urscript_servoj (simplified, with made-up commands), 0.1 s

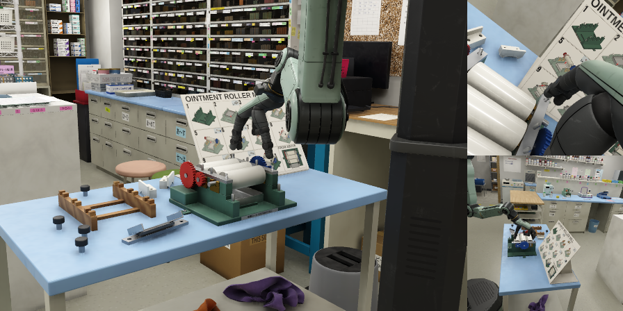R joints 65 -3 113 21 -80 -35, 345 -361 142, 0 0 -100, 88 -48 0, 115, tips 19 -13 147, 31 126 149, 8 125 150, -14 49 80. Torso joints 834. Base. Camera -135 867 420, 39 -89 -22, -92 -40 2
servoj([1.1369, -0.0479, 1.9671, 0.3734, -1.3883, -0.6092])
rq_move(0)
set_thumb([0.019, -0.013, 0.147])
set_index([0.031, 0.126, 0.149])
set_middle([0.008, 0.125, 0.150])
set_ring([-0.014, 0.049, 0.080])
set_torso([0.834])
set_base([0.000, 0.000, 0.0000])

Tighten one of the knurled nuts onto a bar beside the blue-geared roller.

servoj([1.1320, -0.0512, 1.9719, 0.3708, -1.3880, -0.6042])
set_thumb([0.019, -0.009, 0.148])
set_index([0.031, 0.125, 0.150])
set_middle([0.008, 0.124, 0.150])
set_ring([-0.014, 0.049, 0.079])
set_base([0.000, 0.000, -0.0002])
